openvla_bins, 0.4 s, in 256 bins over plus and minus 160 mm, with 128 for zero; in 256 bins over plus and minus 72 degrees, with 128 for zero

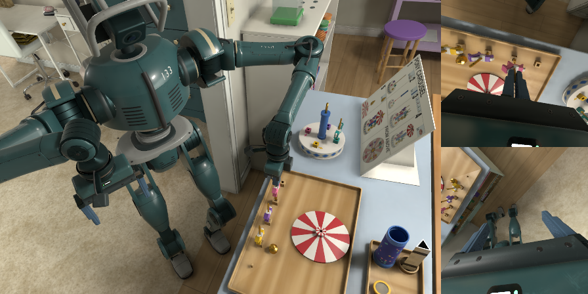R -225 131 700, 11 69 72, -84 45 -30, 110. L 181 109 999, 11 69 71, 41 -69 60, 4. Base. Camera 940, -11 -69 -72

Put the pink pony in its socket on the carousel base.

128 128 128 128 128 128 255 153 67 140 129 131 131 1 128 128 128
